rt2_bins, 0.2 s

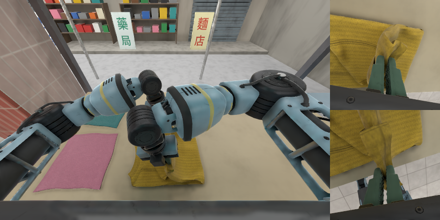R 305 -5 988, -1 -26 -97, 0 -97 26, 7. L 487 -2 986, -1 -26 -97, 0 -97 26, 5. Base. Head 0 45. Camera 154 0 1390, 71 0 -71, 0 -100 0

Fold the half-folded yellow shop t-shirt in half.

0 128 128 128 128 128 128 245 128 128 128 128 128 128 255 128 140 128 128 128
